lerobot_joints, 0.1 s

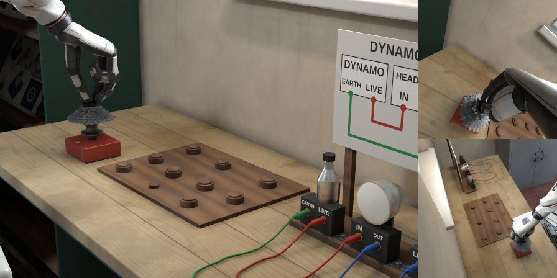R joints -42 -10 115 -42 54 36, 473 300 154, 0 1 -100, 99 12 0, 3, tips 22 56 175, 33 81 178, 9 80 176, -14 57 94, -31 55 85. Torso joints 362. Camera 16 -1311 581, 41 86 -31, 90 -43 -1
{"j1.pos": -42.3, "j2.pos": -9.7, "j3.pos": 115.2, "j4.pos": -42.2, "j5.pos": 54.0, "j6.pos": 35.8, "grip.pos": 2, "thumb_x.pos": 22.5, "thumb_y.pos": 56.0, "thumb_z.pos": 175.2, "index_x.pos": 33.0, "index_y.pos": 81.1, "index_z.pos": 177.9, "middle_x.pos": 8.6, "middle_y.pos": 79.5, "middle_z.pos": 175.8, "ring_x.pos": -14.3, "ring_y.pos": 57.1, "ring_z.pos": 93.8, "little_x.pos": -30.6, "little_y.pos": 55.5, "little_z.pos": 84.7, "t1.pos": 361.7}

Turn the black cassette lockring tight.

{"j1.pos": -47.6, "j2.pos": -4.8, "j3.pos": 111.2, "j4.pos": -55.9, "j5.pos": 70.1, "j6.pos": 56.4, "grip.pos": 10, "thumb_x.pos": 21.1, "thumb_y.pos": 48.6, "thumb_z.pos": 176.7, "index_x.pos": 33.8, "index_y.pos": 84.0, "index_z.pos": 178.4, "middle_x.pos": 9.4, "middle_y.pos": 84.2, "middle_z.pos": 178.5, "ring_x.pos": -14.4, "ring_y.pos": 57.1, "ring_z.pos": 94.2, "little_x.pos": -30.3, "little_y.pos": 55.5, "little_z.pos": 85.0, "t1.pos": 360.9}
